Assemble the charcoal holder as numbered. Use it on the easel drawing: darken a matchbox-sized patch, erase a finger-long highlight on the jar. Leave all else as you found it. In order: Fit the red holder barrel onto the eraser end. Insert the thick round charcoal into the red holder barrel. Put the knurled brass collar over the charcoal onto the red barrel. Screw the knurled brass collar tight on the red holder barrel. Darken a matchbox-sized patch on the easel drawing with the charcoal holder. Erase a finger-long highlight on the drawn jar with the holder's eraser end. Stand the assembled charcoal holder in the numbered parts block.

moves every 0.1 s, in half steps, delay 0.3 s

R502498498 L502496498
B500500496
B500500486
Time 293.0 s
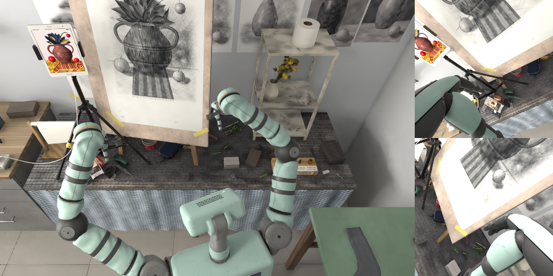C549 R510704453500600500470500595081t513490603i518589604m503590605e574704412 L408703415500600500530500405081t513510603i518411604m503411605e395713346

B500500472
B500500459
B500500448
B500500439
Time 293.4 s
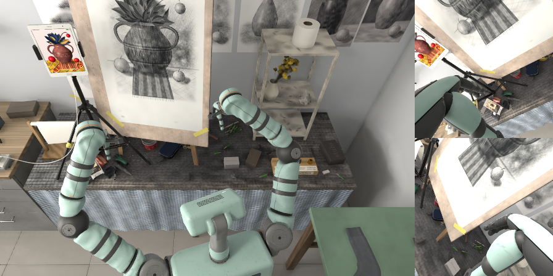C549 R513704453500600500473500596081t513490603i518589604m503590605e575704411 L410703418500600500527500404081t513510603i518411604m503411605e396713348

B500500432
B500500428
B500500427
B500500429
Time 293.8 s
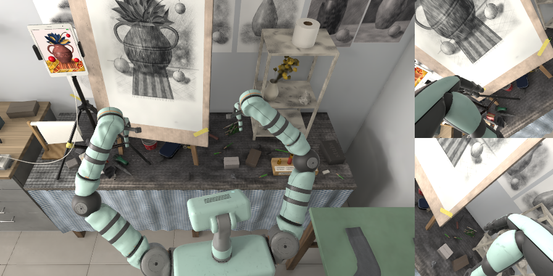C549 R535704451500600500489500599081t513490603i518589604m503590605e588704400 L428703434500600500511500401081t513510603i518411604m503411605e401713366

B500500433
B500500440
R500496496 L500498496 B500500450
B500500462
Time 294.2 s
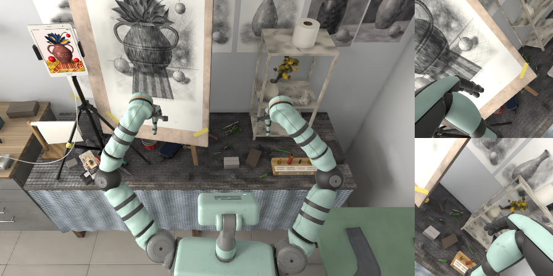C549 R566704442500600500514500599081t513490603i518589604m503590605e606704377 L458703451500600500486500401081t513510603i518411604m503411605e416713394

B500500475
B500500488
hold
hold
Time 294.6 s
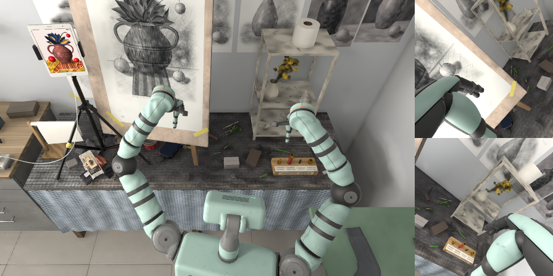C549 R580704435500600500526500597081t513490603i518589604m503590605e612704366 L474703457500600500474500403081t513510603i518411604m503411605e426713405

hold
hold
hold
hold
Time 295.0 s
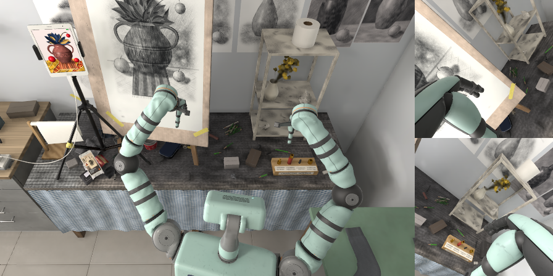C549 R580704435500600500526500597081t513490603i518589604m503590605e612704365 L474703457500600500474500403081t513510603i518411604m503411605e426713406

hold
Ri501500500m501500500
Ri502500500
Rm502500500
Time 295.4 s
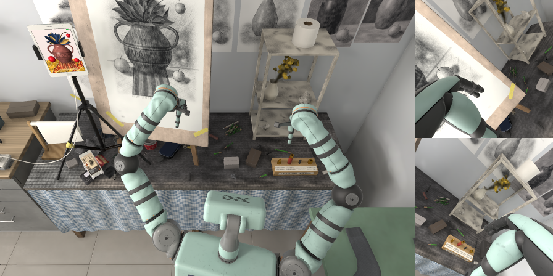C549 R580704435500600500526500597081t513490603i518589604m503590605e612704365 L474703457500600500474500403081t513510603i518411604m503411605e426713406

hold
hold
hold
hold
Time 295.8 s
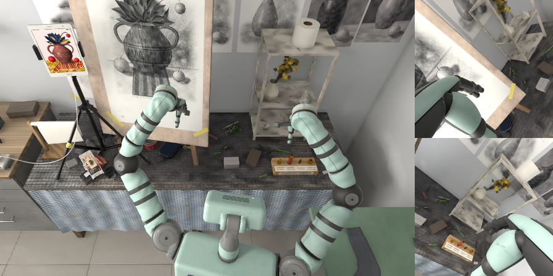C549 R580704435500600500526500597081t513490603i520589604m505590605e612704365 L474703457500600500474500403081t513510603i518411604m503411605e426713406

R502510500t500504501i500493501m500496500 L512510498500498496500
R502526502500498500500t500509501i500487501m500490500 L528526499500496492500
R504542506500496500500t500512501i500486501m500488500 L546546501500496486500
R506558512500494500500t500513500i500489500m500488500 L562562503498494482500
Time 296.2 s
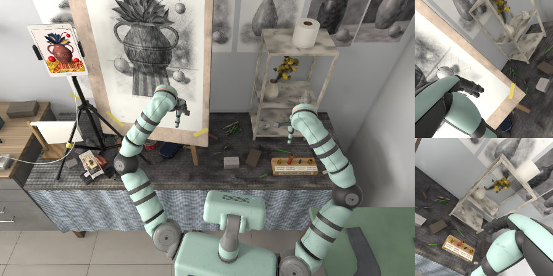C549 R580705435500600500526500597081t513491604i520587605m506589605e613704365 L475705457501600500475500403081t513510603i518411604m503411605e426713406

R508572514500494500500t500511500i500489500m500488500 L572574502498492478500
R510582516500494500500t500511500i500490500m500488500 L578582500501492474500
R508584516500494500500t500510500i500496500m500489500 L578588498501492472500
R506586516500492502500t500504500i500496500m500495500 L578590496501492470500
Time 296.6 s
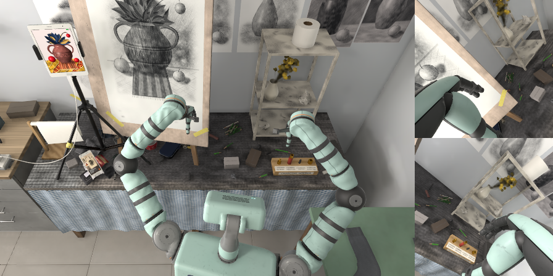C549 R581718438500600500522500597054t513506605i520570606m505573605e619711366 L488718458513599500479502402081t513510603i518411604m503411605e424720409

R508586516500492502500t500503500m500497500 L576590496501490468500
R508584516500494500500t500502500m500498500 L576592496499492468500
R508584516500494500500t501514497i500493498m500492498 L574594498499494468500
R508586516500492500500t500502500i500498500m500499500 L572594498499494468500
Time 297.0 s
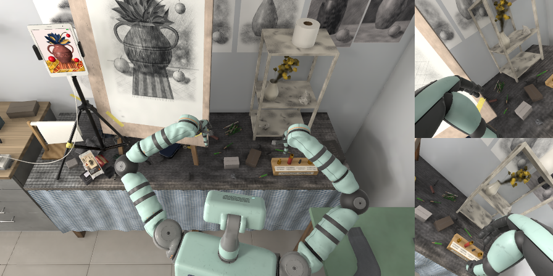C549 R583738442500600500517500599038t513513605i520564606m505564605e627721368 L506738458534594502487507401081t513510603i518411604m503411605e422729414

R506586516500492500500i500501500 L568598495499494468500
R506586516500494500500 L566600493499496466500
R508586518500494500500m500502500 L564600491497498464500
R506586518500492500500 L562600491497498464500
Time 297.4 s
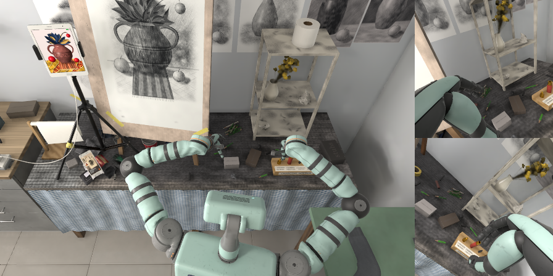C549 R585757446500600500512500599030t513518604i520561605m505561605e631732370 L522760458555583503494508400081t513510603i518411604m503410605e425741420

R506586516502492500500 L562604489497498464500
R508584516502494500500 L560604487497498462500
R508584516500494502500 L560604483497496460500
R506582516500494500500 L558600479497492458500
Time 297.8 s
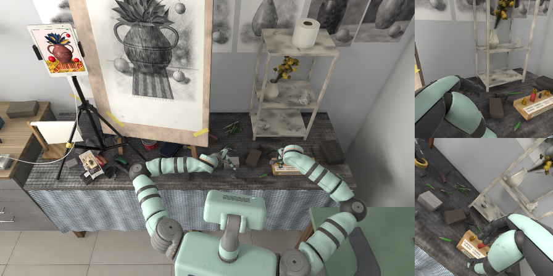C549 R586777451500600500506500600034t513516605i520562605m505563605e634743372 L537782456575566502497506400081t513510603i518411604m503410605e430762425

R504572512500494500500 L551592477497490462500e547668447
R504556510500494500500 L541580475497490468500e546656429
R502540506 L528558479498492478500e540618431
R502524504 L518534484500494486500
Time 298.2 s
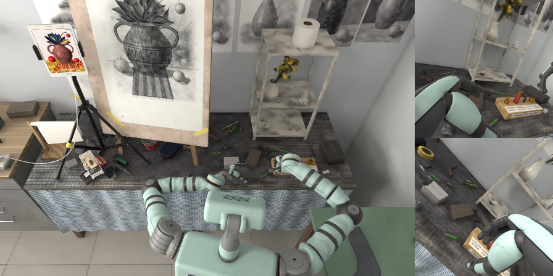C549 R588795455500600500502500600034t513516605i520562605m505563605e635754373 L551804452591541503503502400081t513510603i518411604m503410605e439796420

R500510502502500500500 L508516492500496492500
hold
R498498498
L498496498
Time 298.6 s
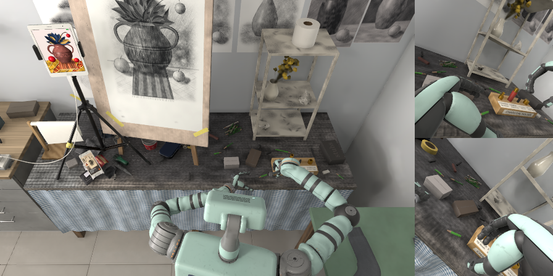C549 R588802456500600500500500600034t513516605i520562605m505563605e634758374 L556813449595530507507500400081t513510603i518411604m503410605e445814409

hold
hold
R500494496 L498494498
R498492496
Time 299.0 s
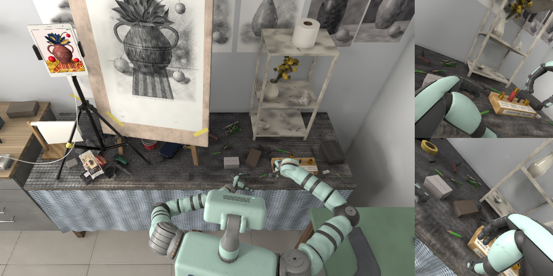C549 R588802456500600500500500600034t513516605i520562605m505563605e634758374 L556813449595529507508500400081t513510603i518411604m503410605e445814408

L498494498
hold
hold
R500496498
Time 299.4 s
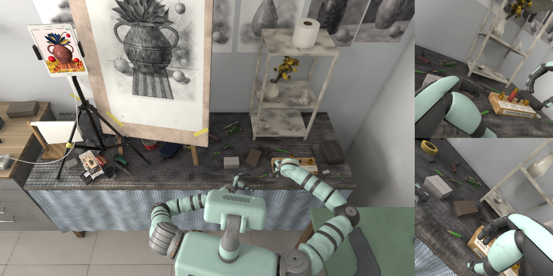C549 R588801456500600500500500600034t513516605i520562605m505563605e635758373 L555812449595529507507500400081t513510603i518411604m503410605e445814409

B505498500
B516493500
B528487500
L508504506 B539483500
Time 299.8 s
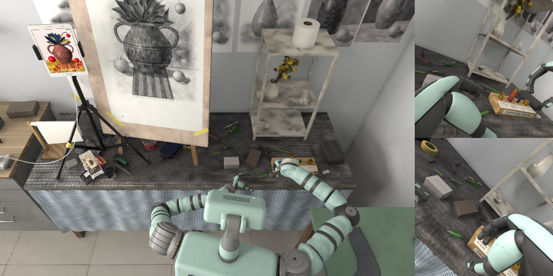C549 R588801456500600500500500600034t513516605i520562605m505563605e635757374 L556812449595529507508500400081t513510603i518411604m503410605e445814409

B548479501
B554477501
B555476501
B552477500
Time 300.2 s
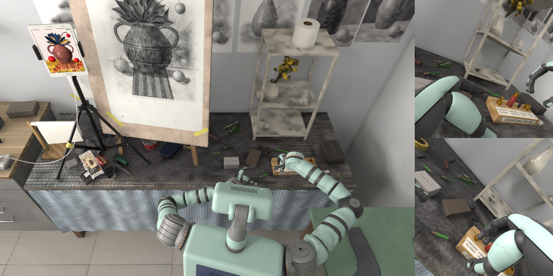C549 R597801467500600500500500600034t513516605i520562605m505563605e642758383 L564812460595529507508500400081t513510603i518411604m503410605e452814418

B547479500
L496494494 B539483501
B529487501
B517493500
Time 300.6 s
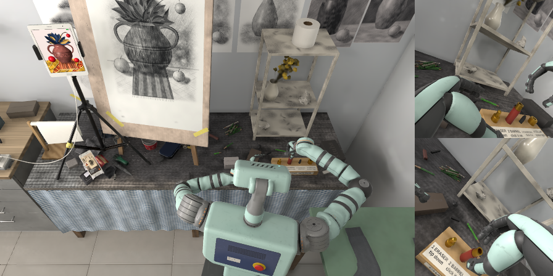C549 R615802490500600500500500600034t513516605i520562605m505563605e662757407 L583812483595530507508500400081t513510603i518411604m503410605e471814442

hold
hold
hold
hold
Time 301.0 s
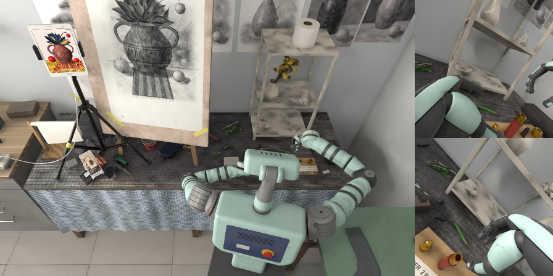C549 R621802498500600500500500600034t513516605i520562605m505563605e667757415 L588813491595530508508500400081t513510603i518411604m503410605e477814449

hold
hold
hold
hold
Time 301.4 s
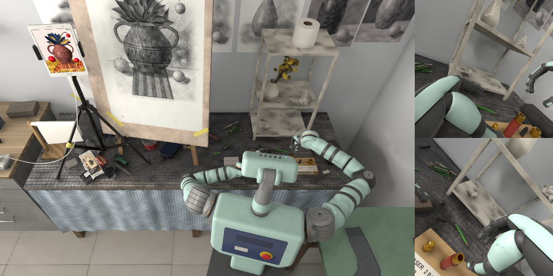C549 R620801497500600500500500600034t513516605i520562605m505563605e667758415 L587812490595529508508500400081t513510603i518411604m503410605e477814449

hold
hold
R500516500 L500504500
R500534500 L500510500
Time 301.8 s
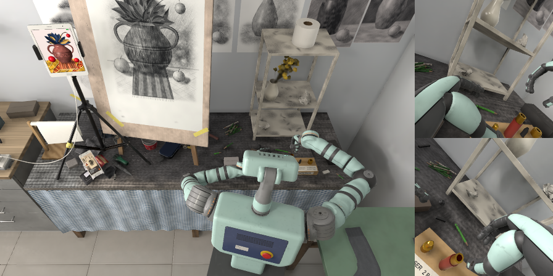C549 R620801497500600500500500600034t513516605i520562605m505563605e667757415 L587812490595529508508500400081t513510603i518411604m503410605e477814449

R500542498 L500514498
R498542498 L500518498
R498544498 L498518498
R500544498 L498516498
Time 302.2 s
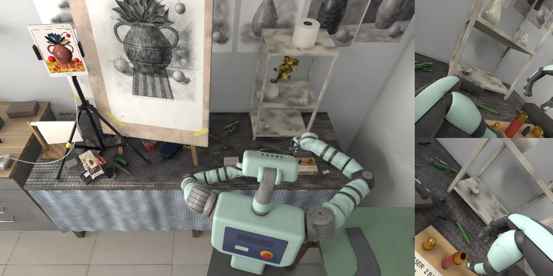C549 R620808497500600500500500600034t513516605i520562605m505563605e667761415 L588815490595530508508500400081t513510603i518411604m503410605e477815448

R500540498 L498512500e504514486
R498532498 L498508500e506516484
R498516498 L500502498
L500500498
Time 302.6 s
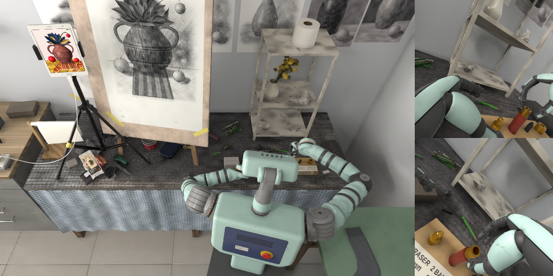C549 R620818497500600500500500600034t513516605i520562605m505563605e666767415 L588819490595530508508500400081t513510603i518411604m503410605e477817445

hold
hold
Rt500504500i500498500m500497500 L498496498
Rt500506500i500495500m500495500
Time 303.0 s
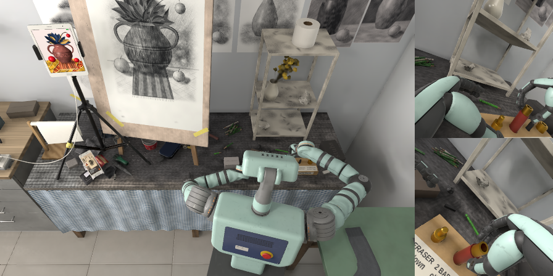C549 R620820497500600500500500600034t513516605i520562605m505563605e666768415 L588820490595529508508500400081t513510603i518411604m503410605e478819444

hold
Rt500505500i500495500m500495500
Rt500505500i500495500m500495500
Ri500495500m500495500
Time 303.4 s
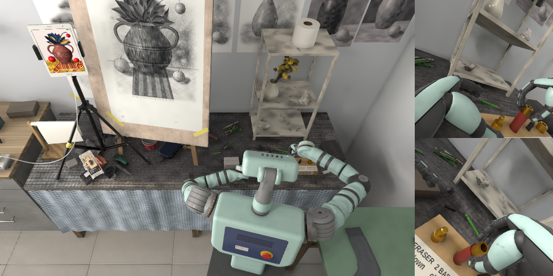C549 R620820497500600500500500600026t513520605i520559605m505559605e666768415 L588819490595529508508500400081t513510603i518411604m503410605e478819444

Rt500505500i500495500m500495500
Rt500505500i500495500m500495500
Rt500501500i500498500m500499500
Rt501511496i499496498m500496497
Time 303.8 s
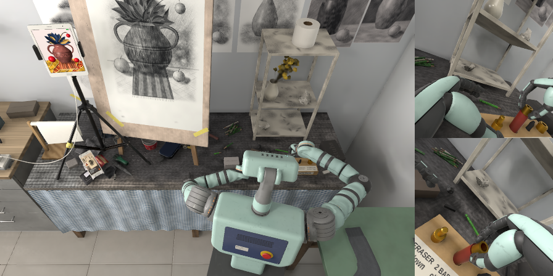C549 R620820497500600500500500600015t513525605i520553605m505553605e666768415 L588819490595529508508500400081t513510603i518411604m503410605e478819444

Rt502521492i499492497m499491496
Rt503527488i498488495m499488494
R500494498t502525489m499487494
R498480498i498488495m500486493
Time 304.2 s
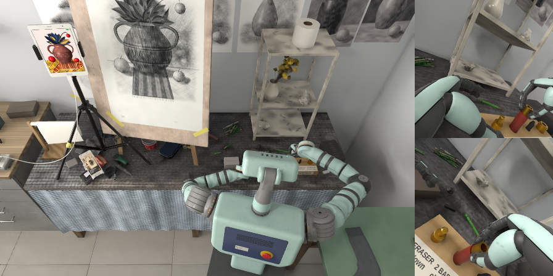C549 R620820497500600500500500600012t513527605i520551605m506553605e666768415 L588819490595529508508500400081t513510603i518411604m503410605e478819444

R498460498
R498442498t501520492i498490497m499488495
R496432498i498491497
R484434498t501521491
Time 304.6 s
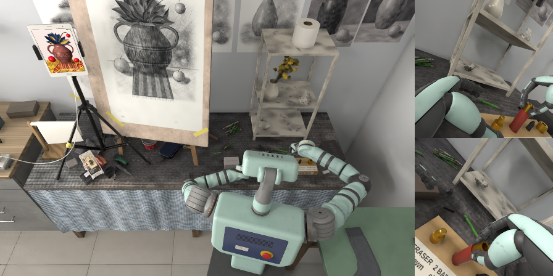C549 R621816497500600500500500600010t514529604i520550605m506553605e667766415 L588819490595529508508500400081t513510603i518411604m503410605e478819444

R468442499
R450462499t502523490i498490496m500487494
R440482499t502524489i498489495m500486493
R446492499
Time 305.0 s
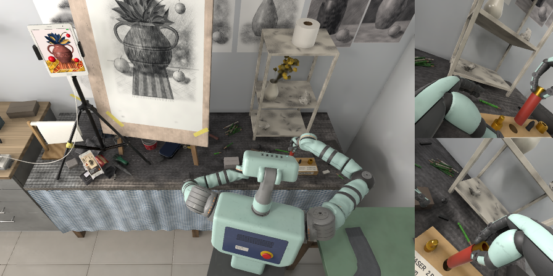C549 R618805497500600500500500600010t513529604i520550605m504553605e666760415 L588819490595529508508500400081t513510603i518411604m503410605e478819444

R460496499
R478498498
hold
hold
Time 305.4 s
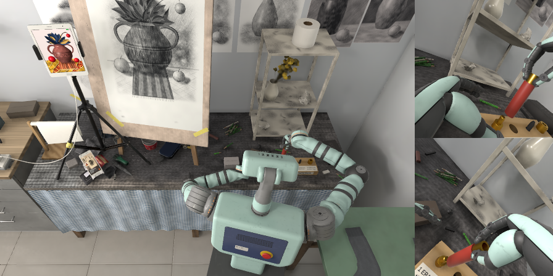C549 R606801497500600500500500600009t514529604i521550604m504552605e660758422 L588819490595529508508500400081t513510603i518411604m503410605e478819444

hold
R498508496502500498500
R498520494504500496500
R498524494504500498500
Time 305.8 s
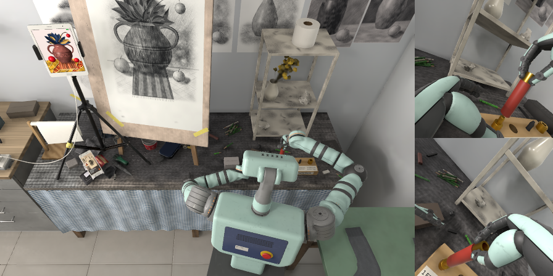C549 R605801497500600500500500600009t514530604i521550604m504552605e660758422 L588819490595529508508500400081t513510603i518411604m503410605e478819444

R500522496
R500518498
R500518498t501523490
R500518498
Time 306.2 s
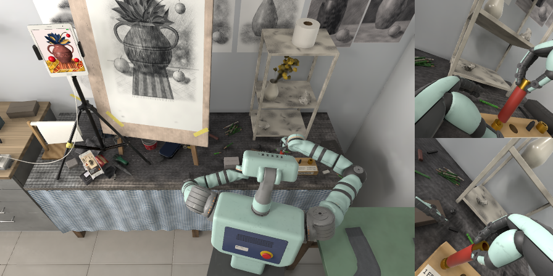C549 R605806497501600503500497600009t514530604i521550604m504552605e660761422 L588819490595529508508500400081t513510603i518411604m503410605e478819444

R498520498
R500524498
R502528498t503524489m501488495
hold
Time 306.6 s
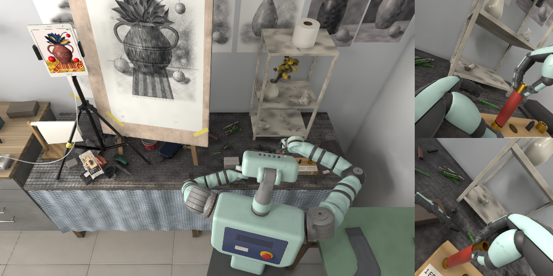C549 R605808497501600504500496600009t513529604i521549604m504552604e660762422 L587819490595529508508500400081t513510603i518411604m503410605e478819444

hold
hold
R502512498 L520500506498502496500
R502502498 L542502511496504492500
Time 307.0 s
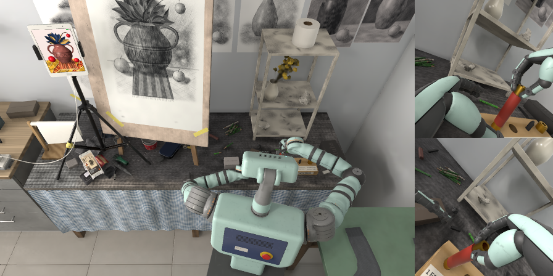C549 R605809497501600504500496600009t514529604i521549604m504552604e660763422 L587819490595529508508500400081t513510603i518411604m503410605e478819444

R504494498 L558502513496506488500
R502490498 L568502515496506486500
R498492496 L568502513496506488500
R498498496 L564502511496506488500e564494505
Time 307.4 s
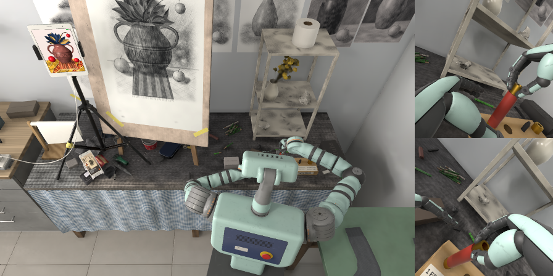C549 R605809497501600503500497600009t514529604i521550604m505553605e660763422 L595820492597524504505498400081t513510603i518411604m503410605e485820445

R498500496 L556502507496504490500e558494503
L548502503e552496499
L536502501e542496497
L526500501e532496497
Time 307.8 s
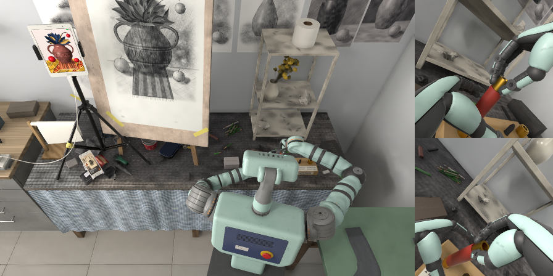C549 R605809497501600503500497600009t514529604i521550604m505553605e660763422 L610821495599515499500494400081t513510603i518411604m503410605e498819445

L514500498500500498500e520498498
Le508498500
hold
hold
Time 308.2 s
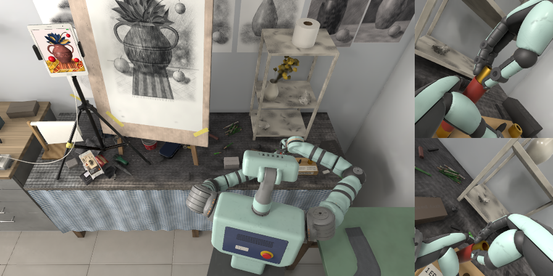C549 R605809497501600503500497600009t514529604i521550604m505553605e660763422 L616822496599514499500494400081t513510603i518411604m503410605e505819445

hold
hold
hold
R498500500i497489496m499486493
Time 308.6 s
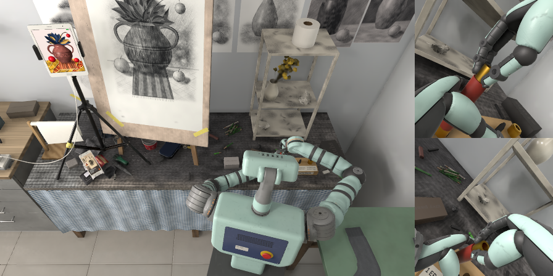C549 R605809497501600502500498600009t514529604i521550604m505553605e660763422 L616822496599514499500494400081t513510603i518411604m503410605e505819445

hold
hold
hold
hold
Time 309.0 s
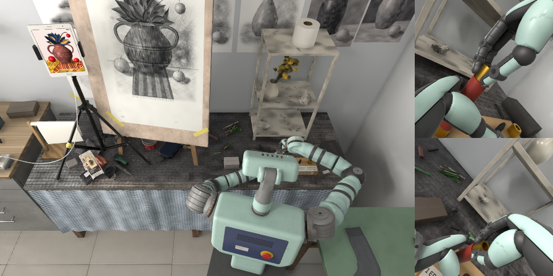C549 R605809497501600503500497600009t514530604i521550604m503552605e660763422 L616822495599514499500494400081t513510603i518411604m503410605e505819445

Lt504498501i500498499
Lt528480501i501489495m500493499
Lt548454491i502481490m500482495
Lt544433474i504473480m500473490
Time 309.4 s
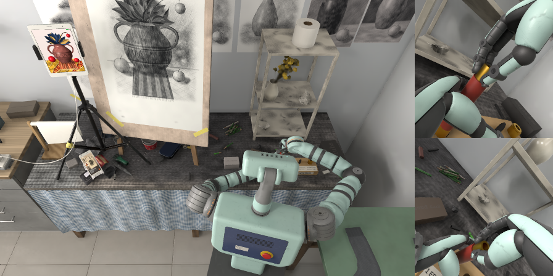C549 R605809497501600503500497600009t514530604i521550604m503552605e660763422 L616822496599514499500494400081t514510603i518411604m503410605e505819445

Lt513426461m500474487
Lt487444468m500480486
Rt499518492i496483494m501484493 Lt479465480
R502498492t499517492i495482494m502485494 Lt482477488i500504503m500496497
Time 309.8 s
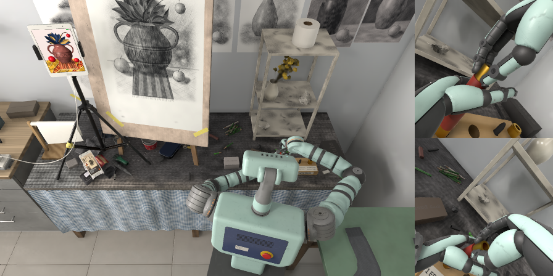C549 R605809497501600503500497600008t516533603i521553605m503554605e660763422 L617822495599514499500495400051t568448583i521387590m503383596e506819444

Lt483484496i499536515m500521514
Lt479492504i497571500m501568515
Lt472502509i497572465m501589481
Lt468509509i498542452m501565450
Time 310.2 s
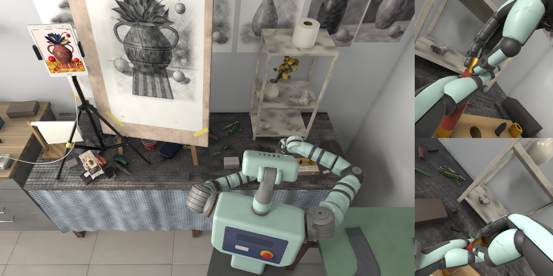C549 R605809498501600503499497600008t518537602i522558607m504555606e660763422 L617822495599515501501496400038t568436574i521394595m503378593e506820443

Lt475507504
Rt499520490i496484495 Lt484505501i500500487
Rm500488495 L492498500498500500500t494502500i500498492m500499491
Lt498501500m500497494
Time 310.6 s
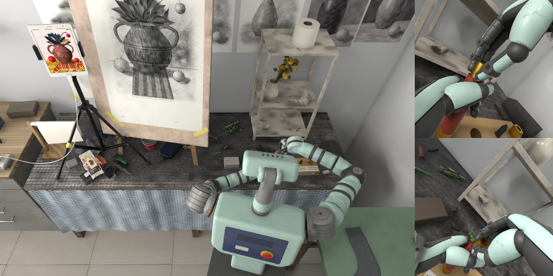C549 R605809497501600503500497600008t518533603i521555606m504553605e660763422 L617822495599515499500495400000t535443586i518466560m504467562e506819444

Li500497493m500497493
Rt497518491i498486495m500492496 Lm500497493
Rt498508497i499494499m501497499 Li500496493
Rt500499500i500501500m500501500 Li500496492m500496493
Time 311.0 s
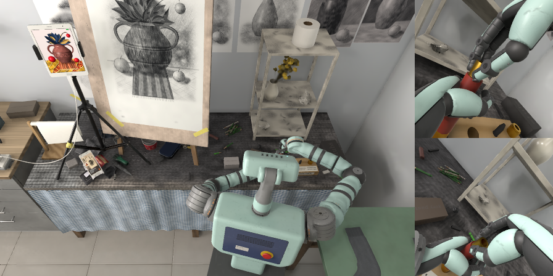C549 R605809497501600503500497600008t520533603i521555606m504551605e660763422 L617822495599515499500494400000t529445586i517467557m504468558e506819445

Ri499502500m500502500 Lm501496492
Rt499499500i499502500m500503500 Li500495492m501495492
Rt499499500i499502500m500503500
Rt498496500i500504499m500505500 Li501494492m500494493
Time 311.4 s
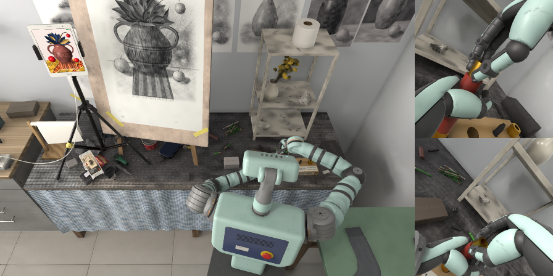C549 R605809497501600503500497600011t521531603i522557606m504552605e660763422 L617822495599515499500494400000t529445586i517467556m504469557e506819445

Rt494489500i499505499m501507500 L492498502
Rt492487500i499502499m501505500 Li501493493m500493493
Rt494491501i499499500 Li501493493
Rt497497501i500498500 Li501492493m500492493
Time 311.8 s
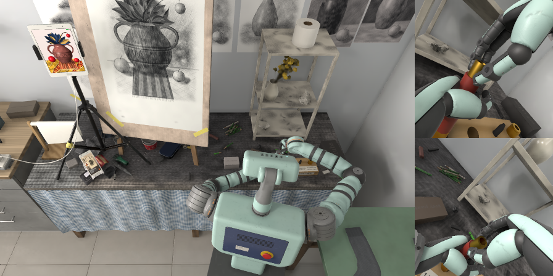C549 R605809497501600502500498600018t520528604i521560606m504556605e660763422 L617822495599514499500494400000t529445586i517467555m505469556e506819445

R498484498
R498468498 Lm501491493
R506458498
R520456500500498500500 Li502492493
